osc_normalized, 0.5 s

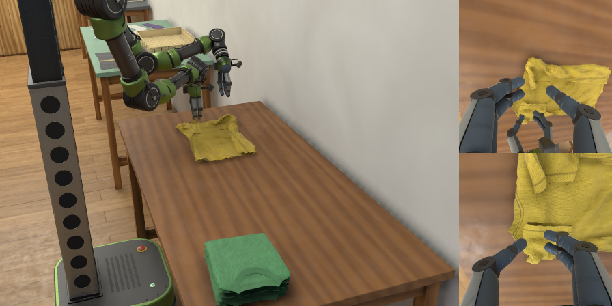R 448 165 66, 0 0 -100, -1 -100 0, 27, tips 0 -23 145, 12 22 147, -12 22 147. L 593 174 142, 0 -21 -98, -1 -98 21, 34, tips 0 26 146, 12 -25 147, -12 -25 147. Base. Camera -51 -1871 876, 27 86 -43, 95 -31 -3

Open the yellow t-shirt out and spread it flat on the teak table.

[0.006, 0.001, -0.026, 0.000, 0.000, 0.000, 0.56, 0.000, 0.000, 0.000, 0.000, 0.000, 0.000, 0.000, 0.000, 0.000, 0.000, 0.000, 0.000, 0.000, 0.000, 0.000, 0.46, 0.000, 0.000, 0.000, 0.000, 0.000, 0.000, 0.000, 0.000, 0.000, 0.000, 0.000, 0.000]
